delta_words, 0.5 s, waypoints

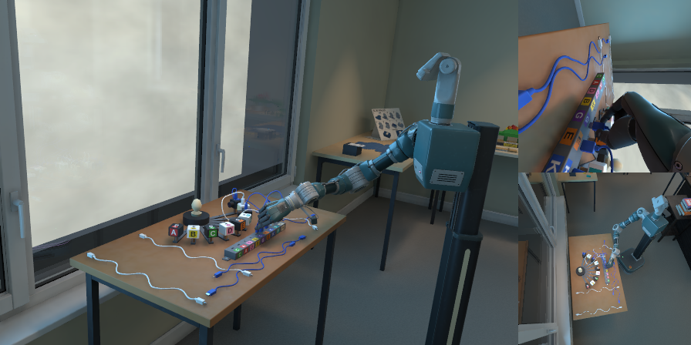R 46 651 1604, -67 68 30, -49 -10 -87, 4, tips 15 33 125, 15 60 126, 7 45 63, -10 43 55, -22 42 51. Base. Camera 714, 2 26 96, 100 -7 0

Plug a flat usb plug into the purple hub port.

R left 5 down 3 tipaway 0 close 4t501514496i502486495m500500500r500500500l500500500 B500500500
